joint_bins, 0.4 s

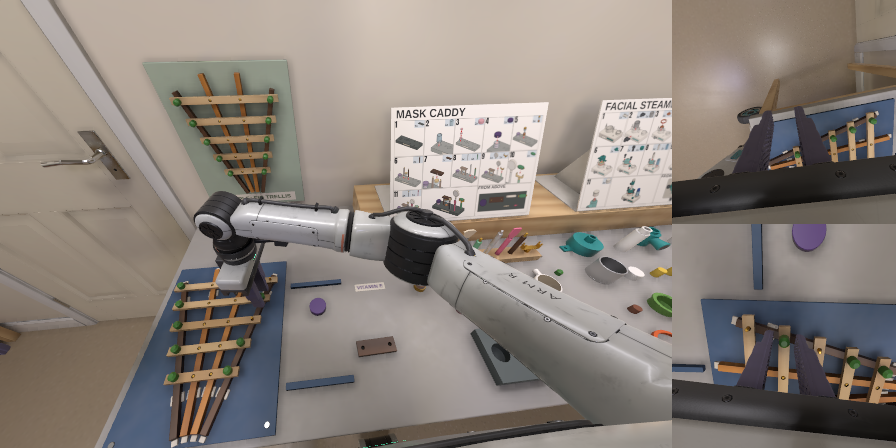R joints 71 -14 -83 61 69 -91 -8, 432 136 43, 0 0 -100, -99 14 0, 30. L joints 103 101 -90 122 -85 103 -73, 290 460 196, 0 0 -100, 100 -9 0, 30. Torso joints 351. Base. Head -7 45. Camera 151 -10 543, 70 -9 -71, -13 -99 0

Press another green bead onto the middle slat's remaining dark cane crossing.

138 142 138 150 135 113 129 59 128 128 128 128 128 128 129 60 128 128 128 128 128 128
